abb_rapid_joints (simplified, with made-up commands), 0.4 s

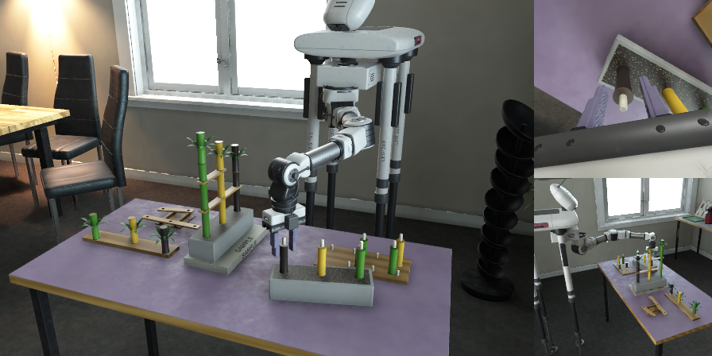R joints -33 93 99 55 82 85 99, 908 75 137, 0 0 -100, -87 50 0, 46. Torso joints 681. Base. Camera 1925 545 761, -83 -43 -35, -45 89 -1
MoveAbsJ [-33.5,93.4,98.7,54.9,82.3,84.8,99.1], v10, fine, tool0;
g_MoveTo 45.9;
Set_torso [681.5];
Set_base [0.0,0.0,0.0];

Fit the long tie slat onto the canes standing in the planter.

MoveAbsJ [-37.0,99.2,95.7,62.9,79.4,89.1,93.3], v200, fine, tool0;
Set_base [-0.2,0.2,0.0];
